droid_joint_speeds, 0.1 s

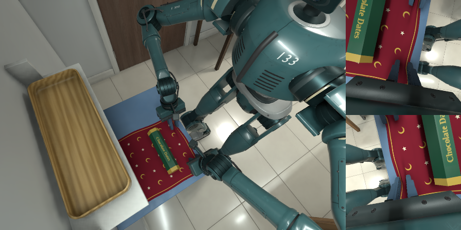R joints 60 41 -90 117 -115 61 -14, 342 -54 776, 0 37 -93, 100 1 1, 16. L joints 88 46 -124 120 -106 39 -13, 341 112 776, 1 -37 -93, -100 0 -1, 21. Torso joints 367. Base. Camera 528 186 1503, -26 -35 -90, -87 49 5

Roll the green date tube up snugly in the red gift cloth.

[0.02, -0.04, 0.01, -0.07, 0.04, 0.02, -0.03, 0.93, 0.00, -0.01, 0.01, -0.07, 0.11, -0.01, -0.11, 0.89, 0.000, 0.000, 0.000, 0.00]
